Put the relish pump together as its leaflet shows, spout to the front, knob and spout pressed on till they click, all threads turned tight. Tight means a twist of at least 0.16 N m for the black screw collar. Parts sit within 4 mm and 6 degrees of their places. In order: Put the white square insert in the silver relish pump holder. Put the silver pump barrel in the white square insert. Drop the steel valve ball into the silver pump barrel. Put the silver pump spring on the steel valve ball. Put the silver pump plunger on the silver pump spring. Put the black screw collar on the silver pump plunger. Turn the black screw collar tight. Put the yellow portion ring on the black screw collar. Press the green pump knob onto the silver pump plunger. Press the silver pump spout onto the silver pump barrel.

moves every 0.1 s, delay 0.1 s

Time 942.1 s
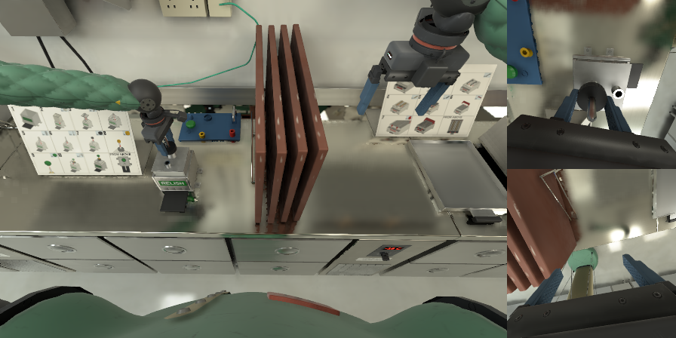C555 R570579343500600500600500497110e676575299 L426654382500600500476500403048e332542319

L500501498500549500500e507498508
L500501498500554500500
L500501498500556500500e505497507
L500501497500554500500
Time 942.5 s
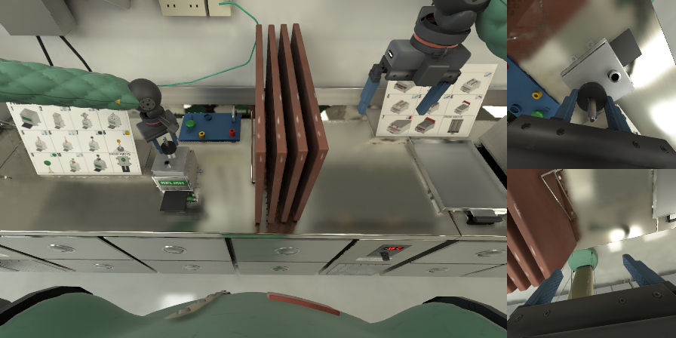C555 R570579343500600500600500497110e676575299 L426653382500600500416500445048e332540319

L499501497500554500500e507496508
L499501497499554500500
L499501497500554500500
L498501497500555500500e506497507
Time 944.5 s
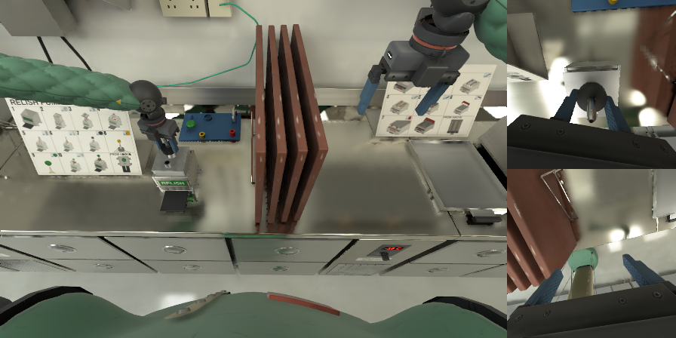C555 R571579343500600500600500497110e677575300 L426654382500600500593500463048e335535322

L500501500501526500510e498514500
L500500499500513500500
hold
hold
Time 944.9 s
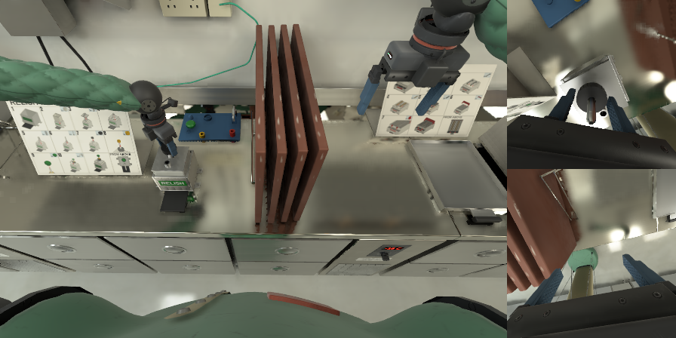C555 R571579343500600500600500497110e677575299 L426655382499600499575500434058e334538320

L501498499501499499500e502505503
L501498498501489499500e497518498
L500499498500476500500
L498500498500463500500
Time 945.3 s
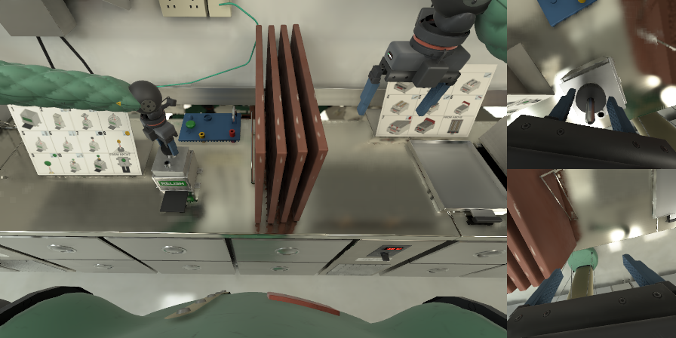C555 R570579342500600500600500497110e676575299 L426655382500600500582500443058e332541319

L499498500500453500500
L500499499500450500500
L501499499500447500500e504506505
L500499498500448500500
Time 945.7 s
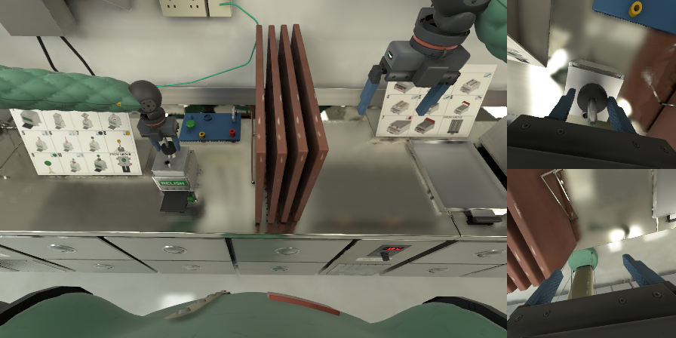C555 R571579343500600500600500497110e677575299 L426655382500600500599500511058e331545318

L500498499500448500500
L500499499500448500500e502504504
L500499499500449500500
L500499498500449500500
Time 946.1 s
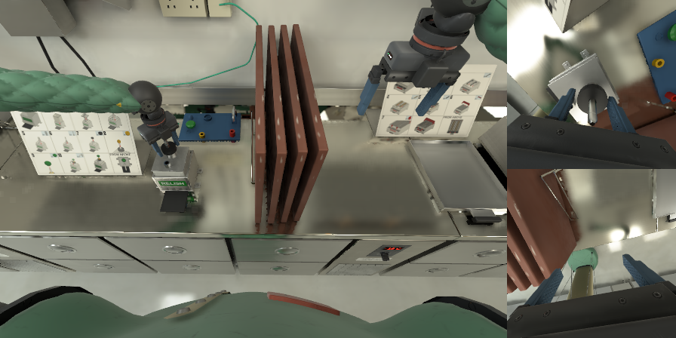C555 R571580342500600500600500497110e677576299 L426655382500600500561500579058e330548317

Re497504504 L500500498500449500500e502506503
L500498499501448500500
L500498500500448500500
L500499499500448500500e502505504
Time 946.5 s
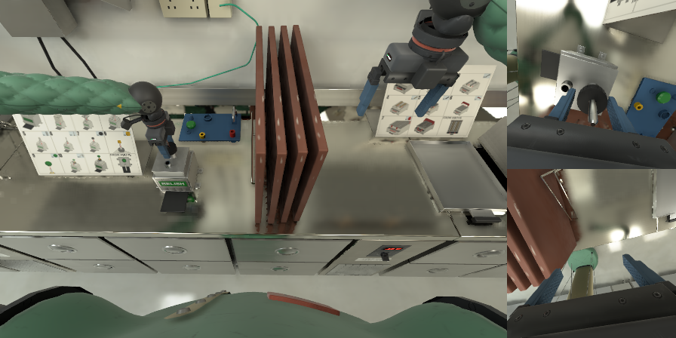C555 R571580343500600500600500497110e677575299 L426655382500600500487500599058e330549316

L500499499500449500500
L501498499500448500500e503506504
L500498498500448500500
L500499498500448501500e503503505
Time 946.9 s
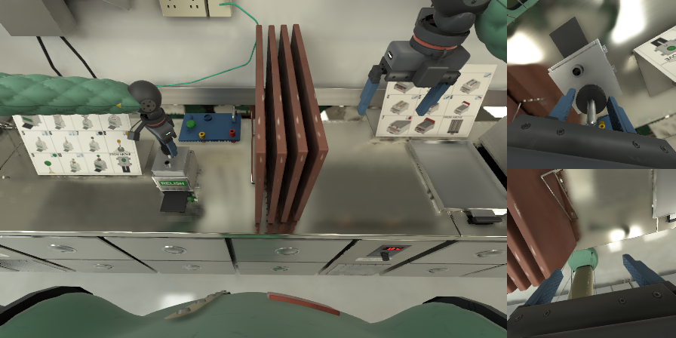C555 R571579343500600500600500497110e677575299 L426655382500600500421500561058e329551315

L500499498500448501500
L501498499500449500500
L500499499500449500500e502506503
L500499499500448500500
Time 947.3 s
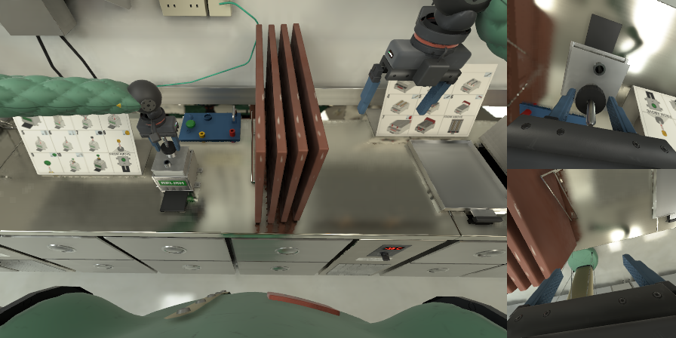C555 R570579343500600500600500497110e677575299 L426654382500600500401500486058e329552315

L500499499500449500500e503505504
L500499499500462500500
L500498499500476500500
L500499499500488500500
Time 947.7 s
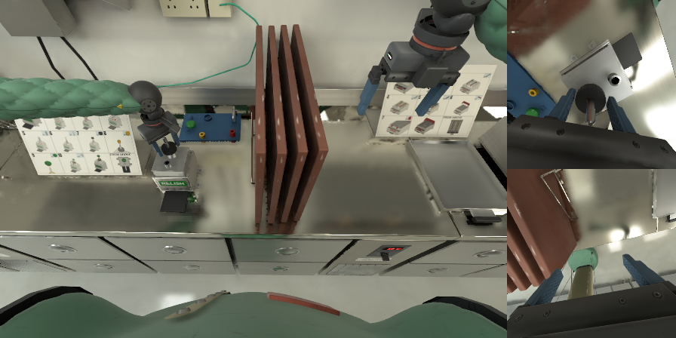C555 R571579343500600500600500497110e677575299 L426655382500600500431500428058e329555314

L500499499
hold
L500499498500500500485
hold
L500498499
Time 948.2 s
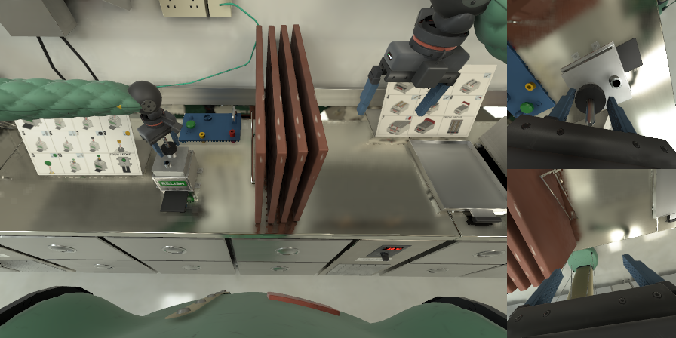C555 R571579343500600500600500497110e677575299 L426655382500600500435500424058e328555314

hold
hold
L499498499501500500494
hold
hold
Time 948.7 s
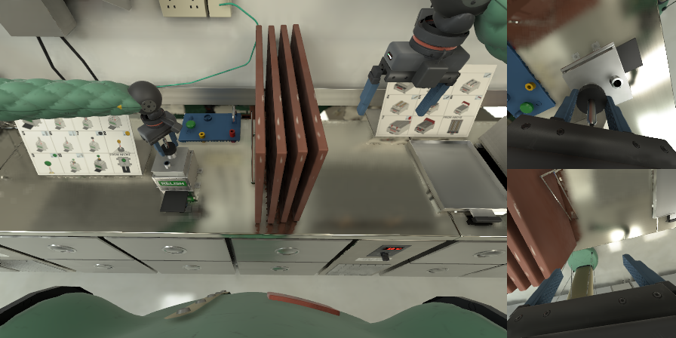C555 R570579342500600500600500497110e677575299 L426655382500600500436500424048e328555314

L499498499500513500500
L499498499500527500500e506497508
L499498499501538500500
L499499499501547500500
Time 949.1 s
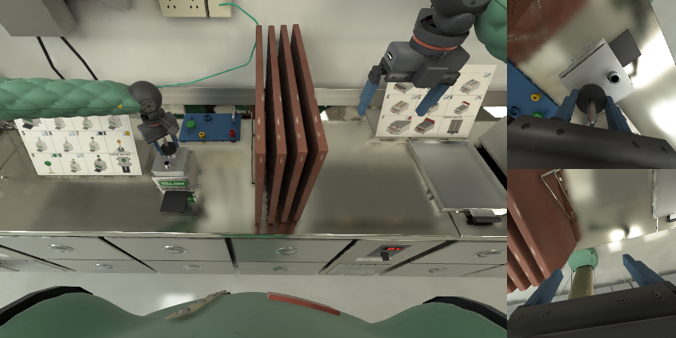C555 R570579342500600500600500497110e677575299 L426655382500600499418500443048e329555314

L499499499500552500500e505497507
Re498503503 L499499499500553500500
L500499499501552500500e504494507
L499499499500553500500
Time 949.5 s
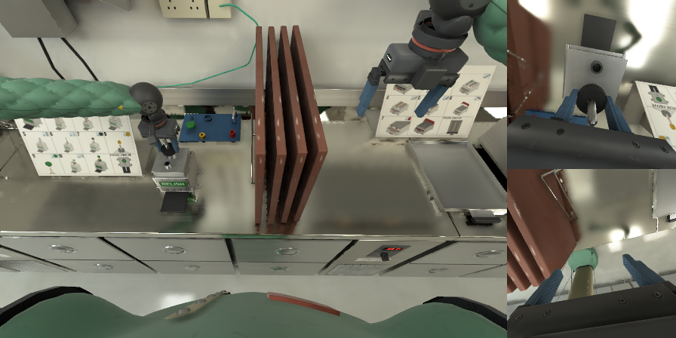C555 R570580342500600500600500497110e677575299 L426655382500600500402500518048e329553315

L499499499500552500500
L500499499500552500500e505497507
L500499499500552500500
L500499499500552500500e505495508
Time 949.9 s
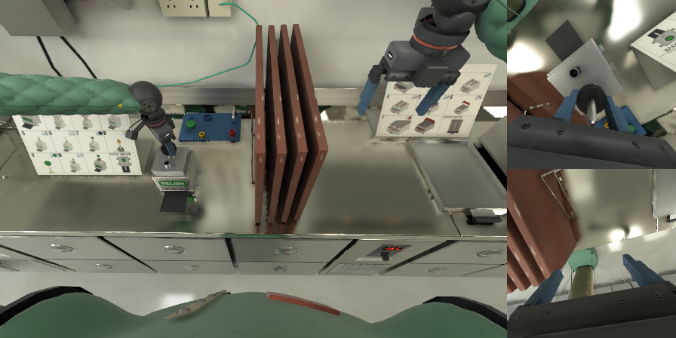C555 R571580343500600500600500497110e677575299 L426655382500600500444500583048e330551316

L499499499500551500500
L499499499500552500500e505495506
L500499498500552500500
L500499498500552500500
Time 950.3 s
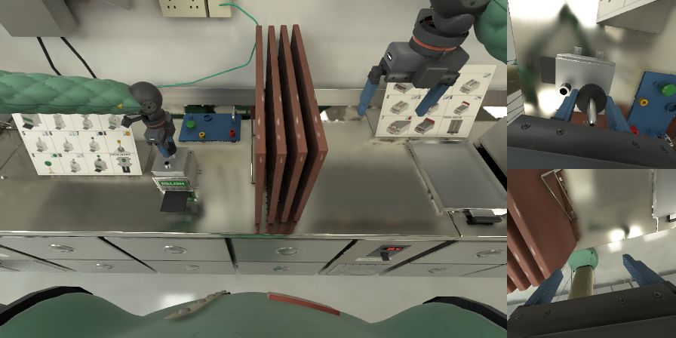C555 R570579343500600500600500497110e677575299 L426655382500600500519500598048e330548317

L500499498500551500500e504496506
L499499498500551500500
Re498501503 L500499499500552500500e506496508
L500499499500552500500
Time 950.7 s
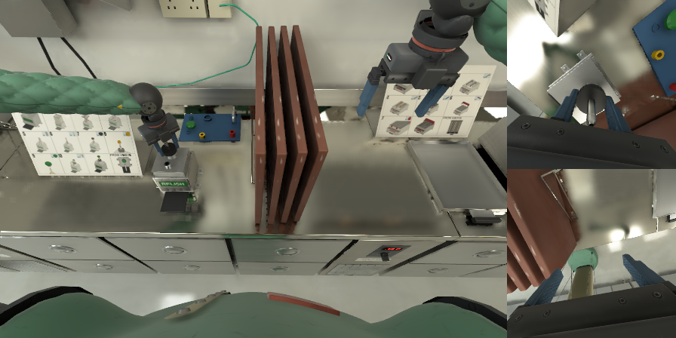C555 R570580342500600500600500497110e677575299 L426656382500600500589500546048e331546317

L499499499500551500500e507497508
L499499498500551500500
L499499498500551500500
L499499499500549500500e506495508
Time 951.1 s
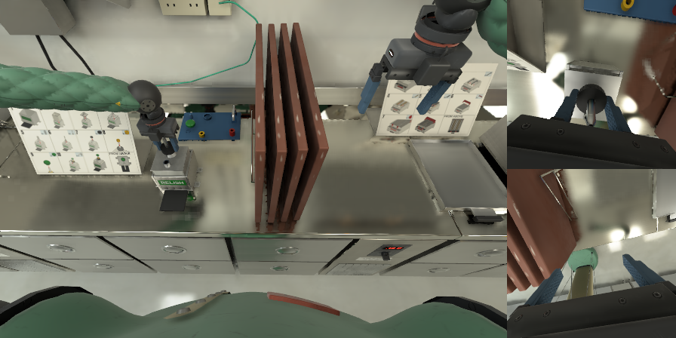C555 R570578343500600500600500497110e676574299 L426654382500600500598500480048e331544318

L499499499500537500500
L500499499500524500510
L499498499500511501500
hold
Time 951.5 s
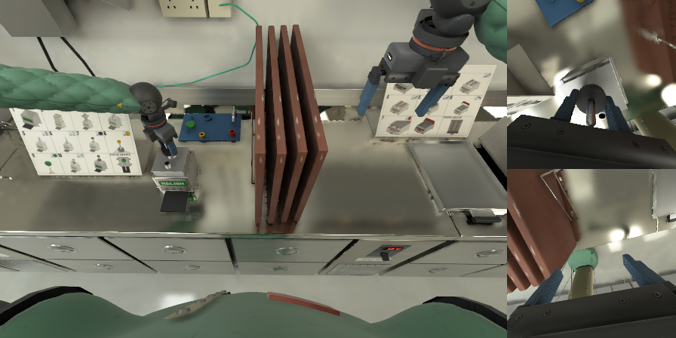C555 R570580342500600500600500497110e677574299 L426656382500600500577500436052e332543319

L500499499
L500499498500498500500
L500499498500488500500
L500498499500475500500
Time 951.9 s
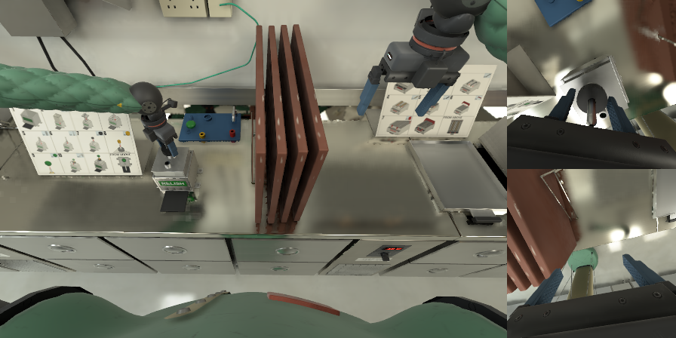C555 R571580342500600500600500497110e677574299 L426656382500600500578500438058e332543319

L501498499500461500500e502503504
Re495506505 L500499499500453500500
L500500499500448500500e504505505
L500500499500447500500
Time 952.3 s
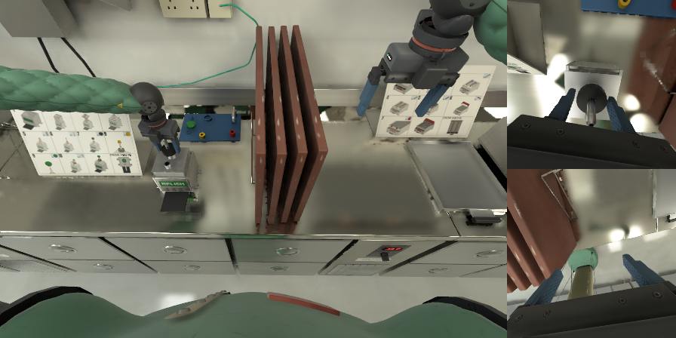C555 R570580343500600500600500497110e677575299 L426656382500600500600500495058e331545318

L500497499501448500500
L500498498500448500500e503505504
L500499498500448500500
L500499499500448500500
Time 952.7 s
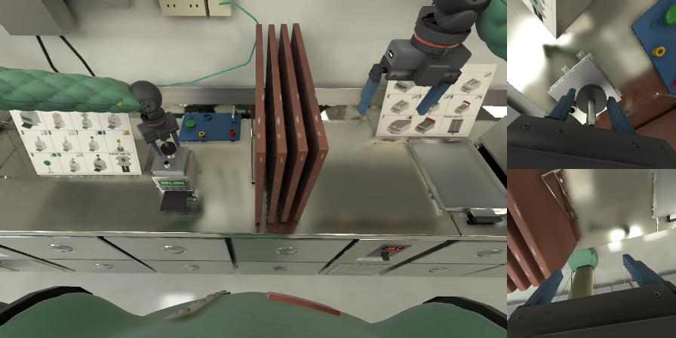C555 R571579342500600500600500497110e677575299 L426655382500600500574500568058e331546317

L500499499500447500500e503506504
L500498499501448500500
L500498499501448500500e503505504
L500499499500448500500
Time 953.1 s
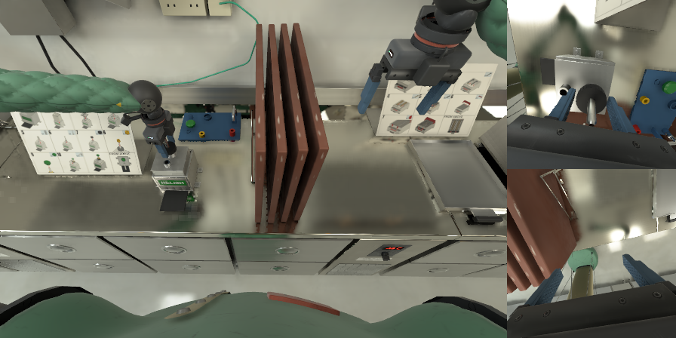C555 R570579343500600500600500497110e676575299 L426655382500600500502500600058e330548317

L500499499500448500500e503504505
L500500498500447500500
L500498499500447500500
L500498499500449500500e503505504
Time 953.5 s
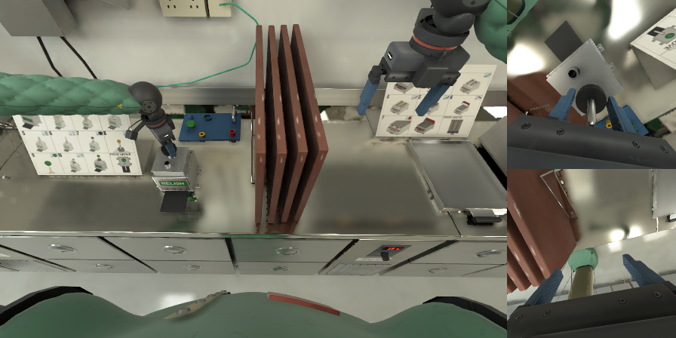C555 R571579343500600500600500497110e677575299 L426655382500600500430500571058e330550316

L500499499500449500500
L501499499500447500500
L500499498500449500500e503505504
L500498498500448501500
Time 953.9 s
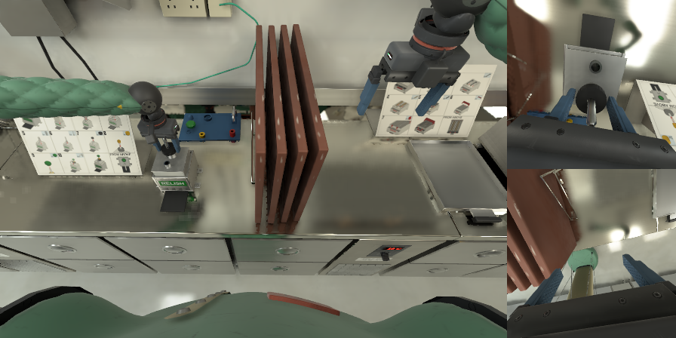C555 R571579343500600500600500497110e677575299 L426655382500600500400500500058e329553315

L500498499500448501500
L501498499500450500500e502505503
L500499499500462500500
L500499499501476500500
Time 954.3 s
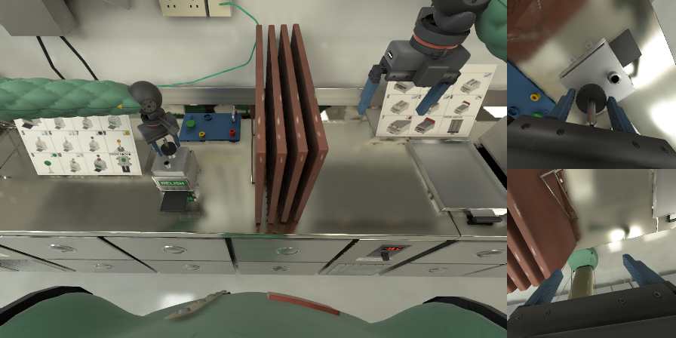C555 R571579343500600500600500497110e676576299 L426655382500600500427500432058e329555314

L500500498500488500500
hold
hold
L500499499501500500485
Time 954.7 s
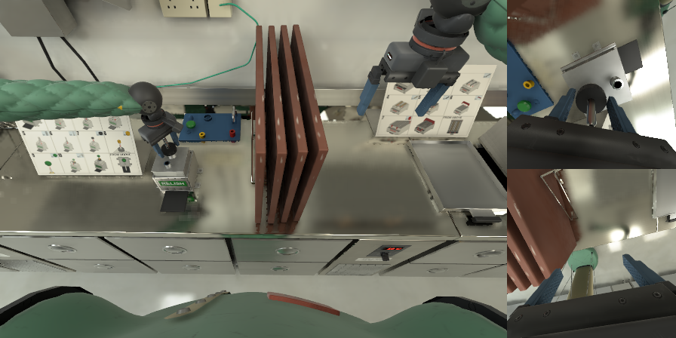C555 R571580343500600500600500497110e677575299 L426656382500600500438500421058e329556314

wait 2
L500498499
hold
L500498499500501500494
hold
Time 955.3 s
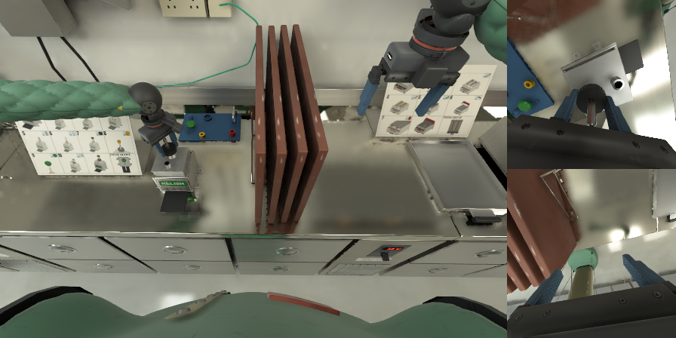C555 R571580342500600500600500497110e677575299 L426656382500600500438500421048e328556314

hold
L500498499500512500500
L500498499500527500500e505498507
L500498499500539500500
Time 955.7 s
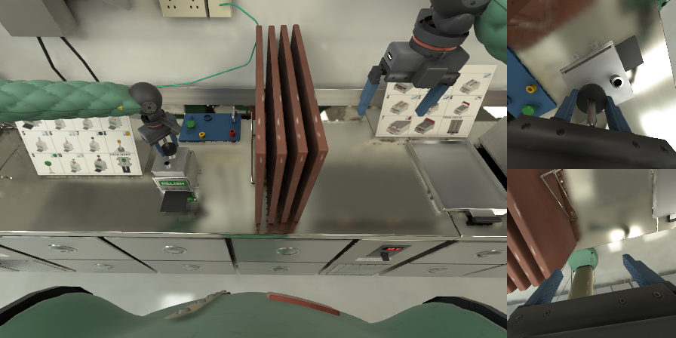C555 R571580343500600500600500497110e677575299 L426656382500600500428500430048e328556314

L500498499500548500500e506497508
L500498499500552500500
Re498502503 L500498499500551500500e505495508
L499498499500551500500
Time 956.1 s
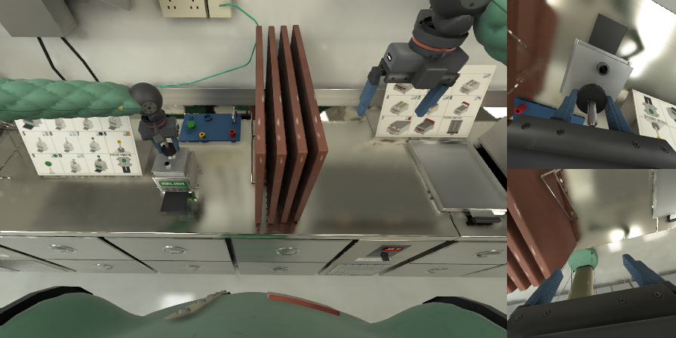C555 R570580342500600500600500497110e677575299 L426656382500600500400500495048e329554315

L499498499500552500500e505497507
L499498499500553500500
L499498499500552500500e505494508
L499498499501553500500
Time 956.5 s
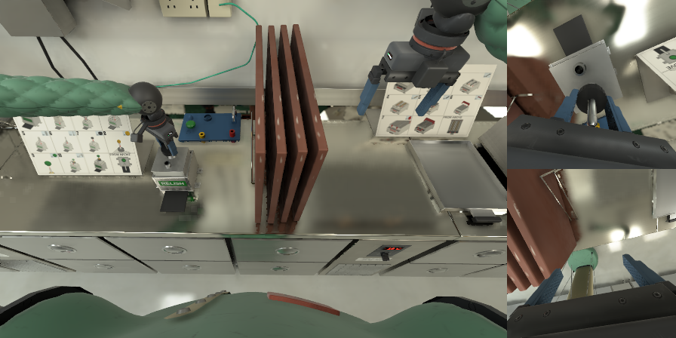C555 R570579343500600500600500497110e677575299 L426656382500600500427501568048e329552316

L499498499500552500500
L499498499500552500500e506496507
L499498499501551500500
L499498499500553500500
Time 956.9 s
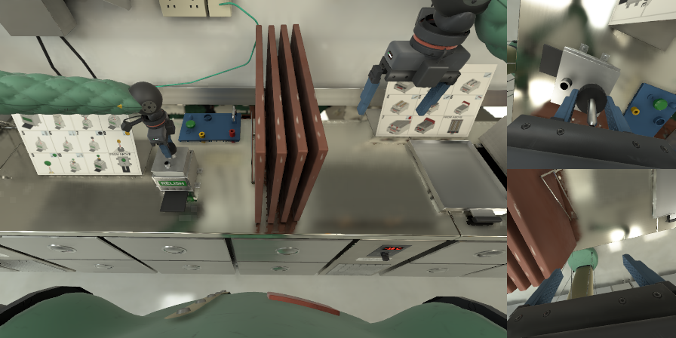C555 R570579343500600500600500497110e677575299 L426656382500600500498500600048e330549316

L499498499500552500500e504496506
L499498499501551500500
Re498501503 L499498499500552500500e506495507
L499498499500552500500
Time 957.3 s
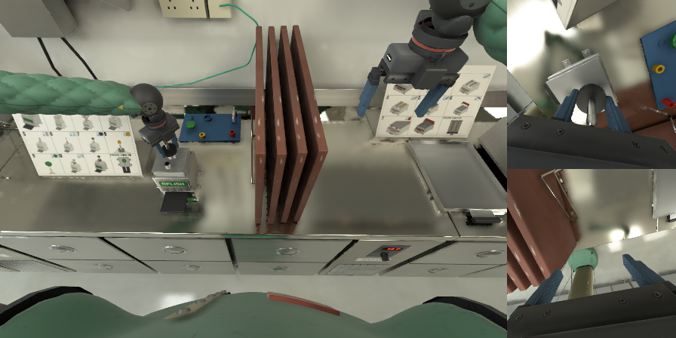C555 R570580342500600500600500497110e677575299 L426656382500600500577500564048e331547318

L499498499500552500500e506497507
L499498499500553500500
L499498499500553500500e504496506
Re497502502 L499498499500552500500
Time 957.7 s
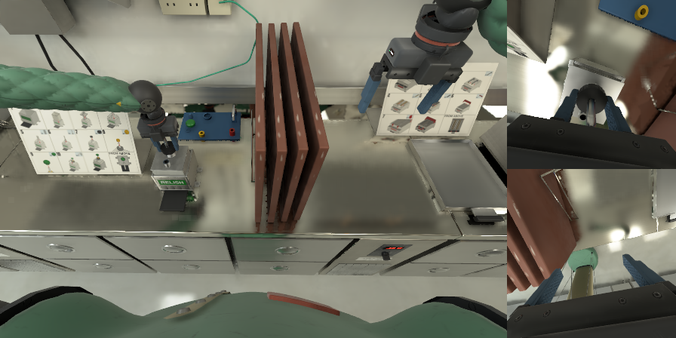C555 R570578343500600500600500497110e677574299 L426655382500600500600500499048e331544318

L500499499500549500500e506496508
L500498498500536500500
L500498498500524500510
L499498498500512500500
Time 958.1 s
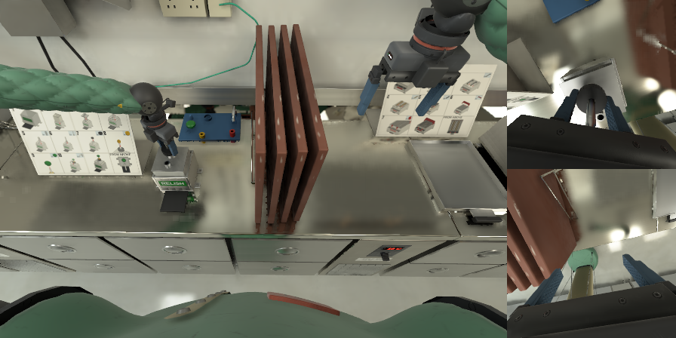C555 R570579342500600500600500497110e676575299 L426656382500600500580500440048e332544319

hold
L500499499
L501499499500497500500
L501499499500487500500
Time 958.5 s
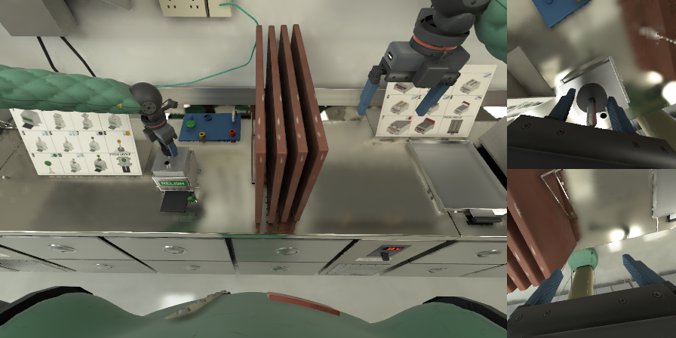C555 R571579342500600500600500497110e677575299 L426656382500600500576500435058e332544319

L500499499500475500500e505502506
L500499499500462500500
L500498499500452500500e504504505
L500498498500448500500
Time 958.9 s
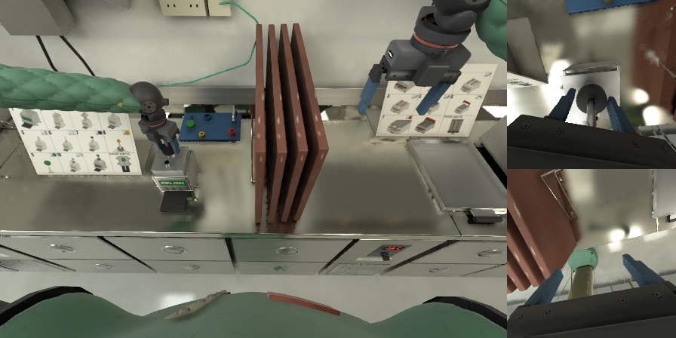C555 R570579343500600500600500497110e676575299 L426655382500600500599500485058e332544318

L500498498500448500500
L500499498500448500500e503507504
L500499499500448500500
L500498500500448500500e504505505
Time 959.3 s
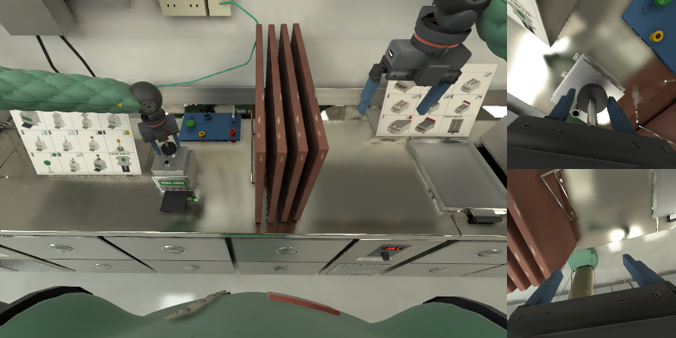C555 R571578343500600500600500497110e677575299 L426655382500600500585500552058e331546318

L500499499500448500500
L500499498501448500500e502506503
L499499498501448500500
L500498499500448500500e503505504
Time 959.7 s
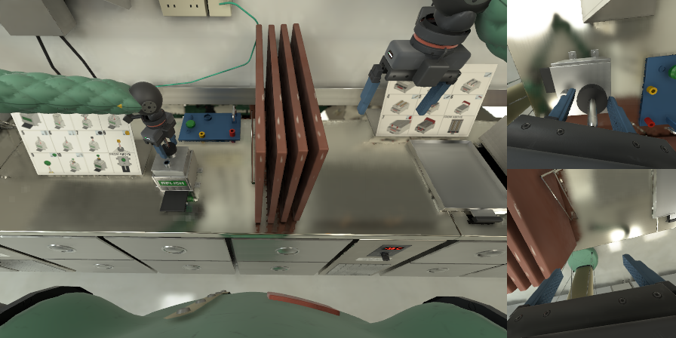C555 R571579342500600500600500497110e676576299 L426656382500600500523500597058e330548317

L500500498500448500500
L500498499500447500500e503505504
L500499499500448500500
L500499499500448500500
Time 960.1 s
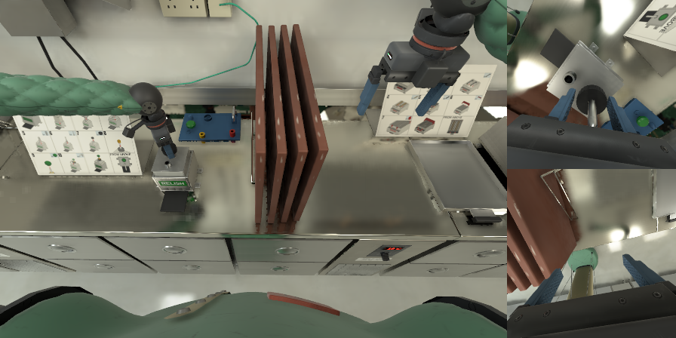C555 R571579343500600500600500497110e677575299 L426656382500600500446500584058e330550316

L500499499500448500500e504505505
L500498499500448500500
L501498499500447500500
L500499498500448500500e503505504
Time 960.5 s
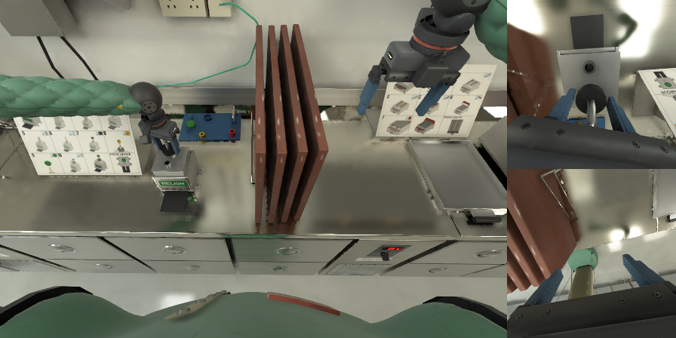C555 R571579343500600500600500497110e677575299 L426656382500600500401500510058e329553315

L500499499500448501500
L500499499500448501500
L500498499500451500500e503507503
L500499499500462500500
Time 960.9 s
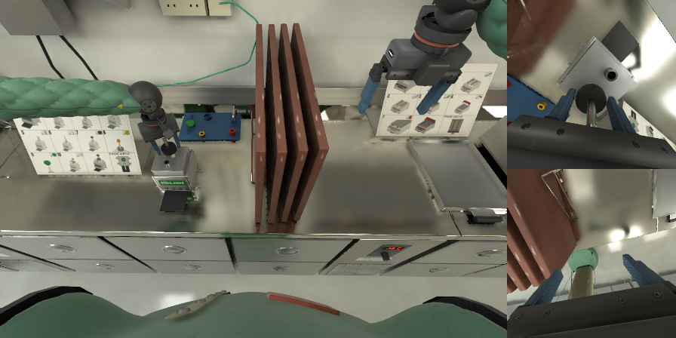C555 R570579343500600500600500497110e676575299 L426656382500600499417500445058e329554315

L500499499501477500500
L500499498501489500500
hold
hold
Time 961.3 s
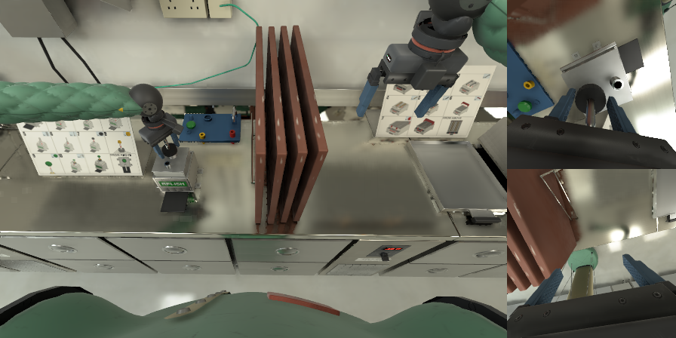C555 R571580343500600500600500497110e677576299 L426657382500600500438500422058e328557314

L500499499500500500485
hold
hold
hold
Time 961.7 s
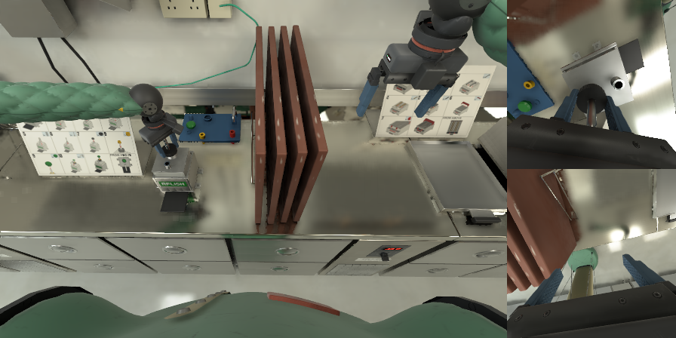C555 R570580343500600500600500497110e677576299 L426657382500600500438500422048e328557314

hold
L500499499500500500494
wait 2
L499499499500513500500e505498507
L499499498500527500500
L500499498500539500500
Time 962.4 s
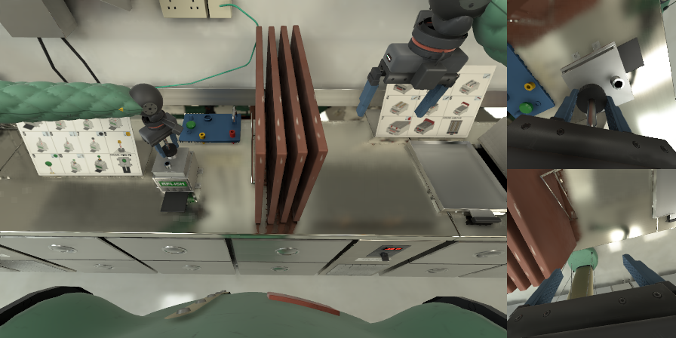C555 R571580343500600500600500497110e677575299 L426657382500600500432500427048e329556314

L500499499500546500500e506497508
L500499498500538500500
L500499498500524500500
L499499498500518500500
